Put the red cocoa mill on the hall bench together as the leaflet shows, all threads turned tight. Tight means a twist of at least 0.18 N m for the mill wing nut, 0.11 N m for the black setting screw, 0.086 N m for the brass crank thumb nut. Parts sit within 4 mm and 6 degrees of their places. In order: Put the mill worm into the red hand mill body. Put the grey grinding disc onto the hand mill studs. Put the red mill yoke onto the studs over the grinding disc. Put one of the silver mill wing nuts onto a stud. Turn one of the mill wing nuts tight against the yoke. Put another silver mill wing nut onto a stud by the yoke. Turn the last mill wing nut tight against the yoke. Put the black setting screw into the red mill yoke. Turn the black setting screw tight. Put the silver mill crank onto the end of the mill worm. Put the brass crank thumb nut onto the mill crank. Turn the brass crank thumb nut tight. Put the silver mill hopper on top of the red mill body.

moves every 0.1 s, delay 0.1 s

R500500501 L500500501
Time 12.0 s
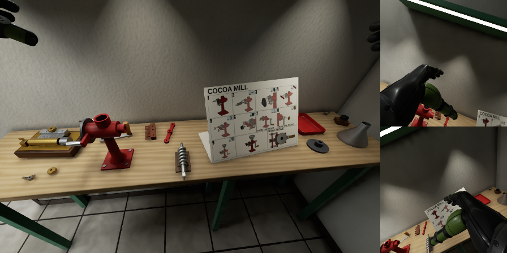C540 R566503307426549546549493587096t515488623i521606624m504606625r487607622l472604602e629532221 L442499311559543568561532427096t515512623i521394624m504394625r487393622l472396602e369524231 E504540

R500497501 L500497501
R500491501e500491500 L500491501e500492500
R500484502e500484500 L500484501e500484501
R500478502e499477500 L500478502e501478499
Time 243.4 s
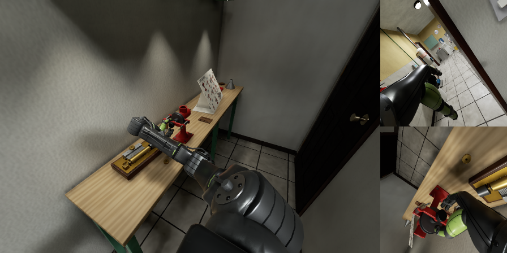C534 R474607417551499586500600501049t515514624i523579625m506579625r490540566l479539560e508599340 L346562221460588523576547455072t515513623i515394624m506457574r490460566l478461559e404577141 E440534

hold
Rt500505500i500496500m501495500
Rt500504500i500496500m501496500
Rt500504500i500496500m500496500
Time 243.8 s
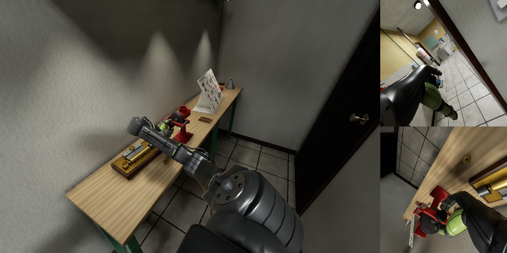C534 R474607417551499586500600501039t515519624i523573625m506573625r490540566l479539560e508599341 L346562221459588523576547455072t515513623i515394624m506457574r490460566l478461559e403577141 E440534

Rt500504500i500496500m500495500
Rt500504500i500496500m500501500
Rt500504500i500496500m500501500
Rt500504500i500501500
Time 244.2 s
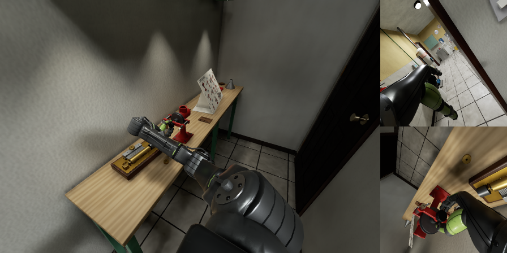C534 R474607417551499586500600500031t515524624i523569625m507571625r490540566l479539560e508599340 L346562221459588523576547455072t515513623i515394624m506457574r490460566l478461559e403577141 E440534

Rt499504500i500501500
Rt499504500
Rt500504500
Rt500501500i500499500m500499500
Rt501511497i500493499m500493498r500500499l500500499
Rt502521493i499488497m499488496r500500497l500500497
Rt503527490i498485496m499486495
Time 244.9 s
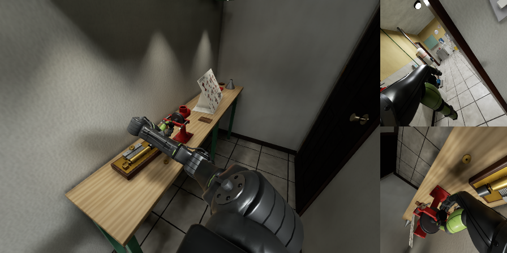C534 R474607417551499586500600501026t515529624i524569625m506571625r490540565l479539559e508599341 L346562221459588523576547455072t515513623i515394624m506457574r490460566l478461559e403577141 E440534

Ri498487496r500500497
Rt503526490i498486496m500487496r500500497l501501498
Rl501501498
Rr500500497l501501498
Rr500500497l500500498
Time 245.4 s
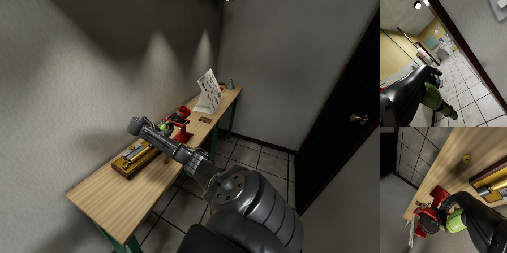C534 R474607417551499586501600501023t515530624i524568625m506570625r491540561l479540555e508599341 L346562221459588523576547455072t515513623i515394624m506457574r490460566l478461559e403577141 E440534

hold
Rr499501498l500500498
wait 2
Rr500501499l500501499
hold
R500500499
Rr500501499l500501499
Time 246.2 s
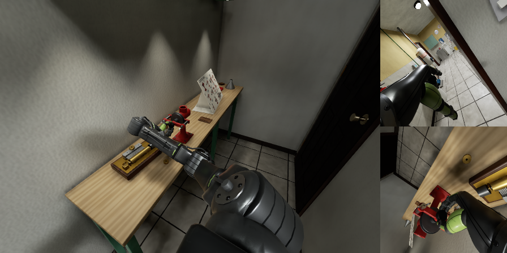C534 R474607417551499586500600501023t515530624i524568625m506570625r490542556l478542551e508599341 L346562221459588523576547455072t515513623i515394624m506457574r490460566l478461559e403577141 E440534

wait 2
R501500499503500507500
R501501499507500514500
R501501499509500516500
R500501500509500516500
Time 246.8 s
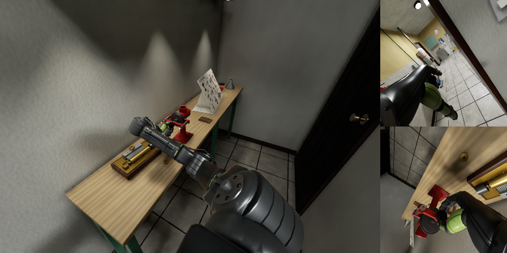C534 R474607417551500586491599506024t513530624i524567625m506570625r490542556l478542551e510601340 L346562221459588524576547455072t515513623i515394624m506457574r490460566l478461559e403577141 E440534

R500501500510500517500t506528489r500501500e512512491
R500501499510500517500
R500501500509500517500
R499501500509499516500t509528489m499487495
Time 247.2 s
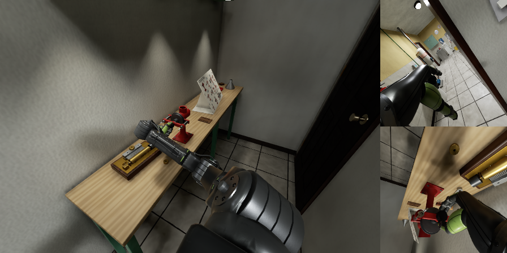C534 R474608417551499586468593520023t511529624i524566625m506570625r490543556l478542551e515606337 L346562221459588524576547455072t515513623i515394624m506457574r490460566l478461559e403578141 E440534

R499500500507499512500
R499500500505500509500
R499500500504500507500t511528489i498490497
R499500500503500506500
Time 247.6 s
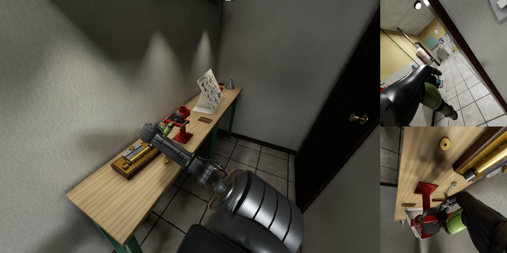C534 R474608417551500586453583528023t511529624i524565625m506570625r490543556l478542551e519609335 L346562222459588524576547455072t515513623i515394624m506457574r490460566l478461559e403578141 E440534

R500499500499500498500
Rt512529489
hold
hold
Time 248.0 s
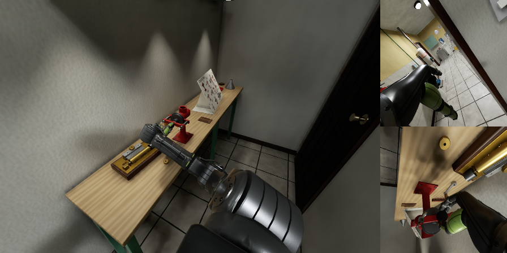C534 R474608417551499586453584529023t512529624i524565625m506570625r490543556l478542551e519609335 L346562222459588524576547455072t515513623i515394624m506457574r490460566l478461559e403578141 E440534

hold
R501499500500500500500
hold
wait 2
Rt506518494i498494498m500492497
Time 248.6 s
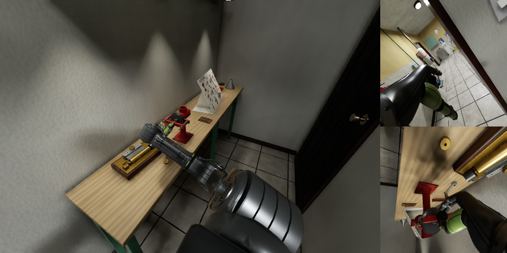C534 R475608417551499586454584528023t514530624i524565625m506570625r490543556l478542551e519608335 L346562221459588524576547455072t515513623i515394624m506457574r490460566l478461559e403578141 E440534

Rt501503500i500499500m500498500
Rt500498500i500502500m500502500
Rt500496500i500504500m500504500
Rt500490500i500508500m500508500r500499501l500499501
Rt501488500i500511500m500508500r500498504l500500503
Rt501492500i500507500m500503500r500499503l500499504
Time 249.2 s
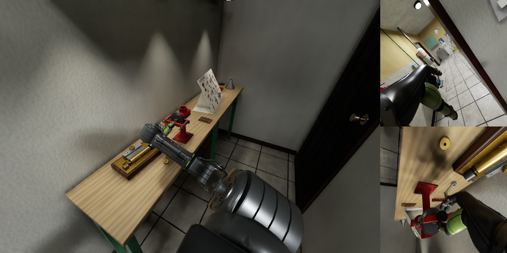C534 R475608417551499586453584528036t514522624i524571625m506576625r490542557l478542551e520609334 L346562221459588523576547455072t515513623i515394624m506457574r490460566l478461559e403578141 E440534

Rm500499500r500499507l501498506
Rt501500500
Rl500499502
Rr500500502l500500502
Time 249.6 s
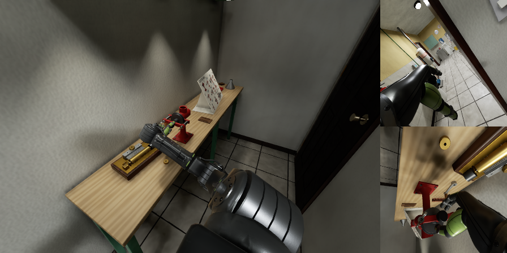C534 R475608417551499586453584529045t515517624i524576625m506577625r490541564l479540558e520609334 L346562221459588523576547455072t515513623i515394624m506457574r490460566l478461559e403578141 E440534

Rr500500502
hold
Rl501499501
hold
R498499495t500499500i500501500m500501500
R492499485500500501500
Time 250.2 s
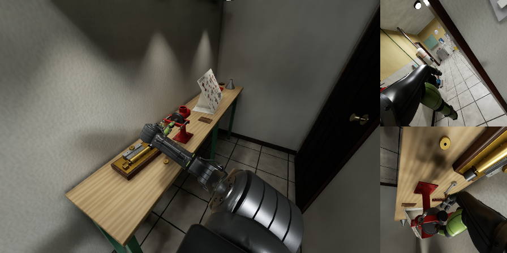C534 R475608417551499586453584529044t515517624i524576625m506577625r490541566l479539560e520609334 L346562221459588523576547455072t515513623i515394624m506457574r490460566l478461559e403578141 E440534

R483498475499498503500
R473493471494494508500
R466489473490490513500
R465487477487488516500
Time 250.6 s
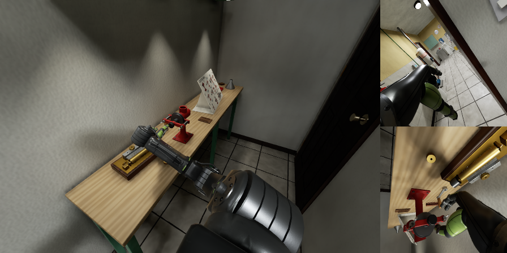C534 R465607407545509589444581520046t515516624i524577625m506577625r490541566l479539560e516611332 L346562221459588523576547455072t515513623i515394624m506457574r490460566l478461559e403578141 E440534

R464488480485486518500
R464487481485486518500
R463488480485486516500
R462490478485486514500
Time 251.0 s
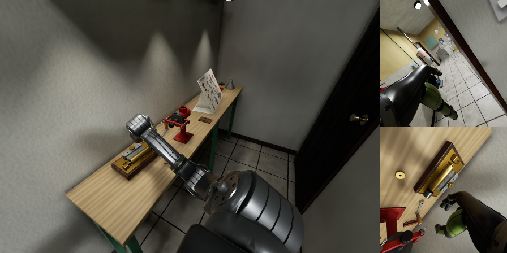C534 R447603398521537590424564491046t515516624i524577625m506577625r490541566l479539560e508610331 L346562221459588523576547455072t515513623i515394624m506457574r490460566l478461559e403578141 E440534

R462492475484486511500e472495495
R464493472485486508500e471493494
R464495470485486506500e472491495
R464496470485486504500e473490495
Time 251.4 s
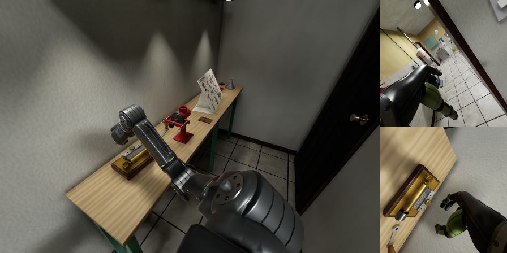C534 R429601386495559581420546461046t515516624i524577625m506577625r490541566l479539560e496608329 L346562221460588523576547455072t515513623i515394624m506457574r490460566l478461559e404578141 E440534

R464497470486487503500e472488494
R465497469487488502500e472487493
R466499467487490499500
R467501464488492495500
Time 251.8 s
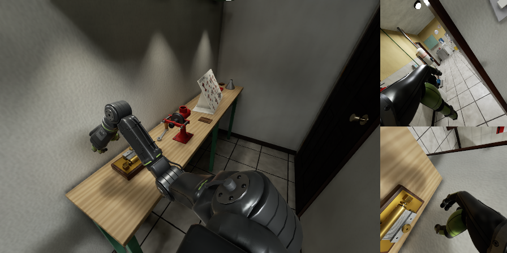C534 R412601372479574564429533438046t515516624i524577625m506577625r490541566l479539560e485604326 L346562221459588524576547455072t515513623i515394624m506457574r490460566l478461559e404578141 E440534

R469503462490495491500e475481496
R472507460493498486500e479477501
R477508462495501484500e481474504
R484506471496501487500e483477502
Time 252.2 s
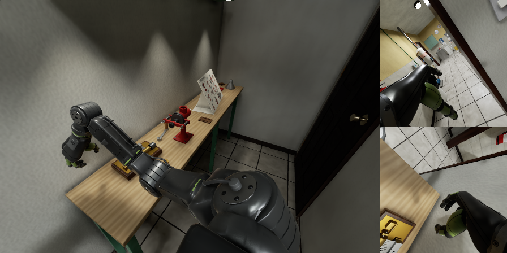C534 R399604355489585552438535430046t515516624i524577625m506577625r490541566l479539560e474595325 L346562221460588523576547455072t515513623i515394624m506457574r490460566l478461559e404578141 E440534

R491504482497501491500e488484499
R497502492e494492499
hold
hold
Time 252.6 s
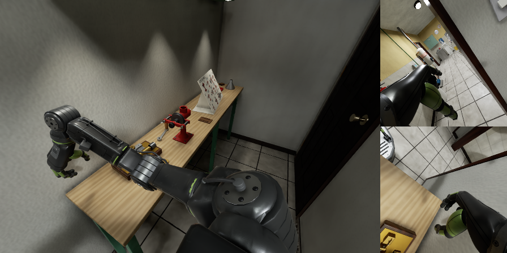C534 R395606348500587549441540429046t515516624i524577625m506577625r490541566l479539560e469588325 L347563221460588524576547455072t515513623i515394624m506457574r490460566l478461559e404578141 E440534

hold
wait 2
R501499501
hold
hold
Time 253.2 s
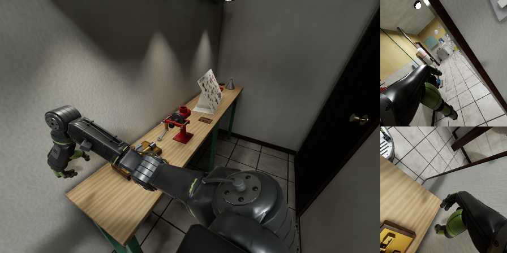C534 R395606348499587549441539429046t515516624i524577625m506577625r490541566l479539560e469588325 L347563221460588524576547455072t515513623i515394624m506457574r490460566l478461559e404578141 E440534

hold
B500498500
B500493500
B500486500
B500479500
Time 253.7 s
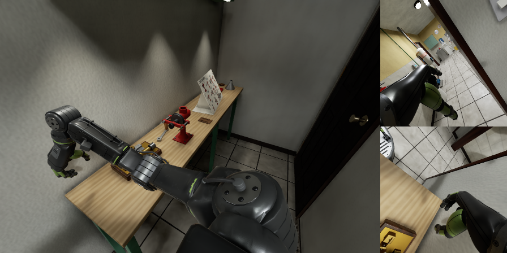C534 R395606349499587549441540429046t515516624i524577625m506577625r490541566l479539560e469588326 L347563222460588524576547455072t515513623i515394624m506457574r490460566l478461559e404578141 E440534

B501473500
R503499502 B501468500
B501462501
B500457501
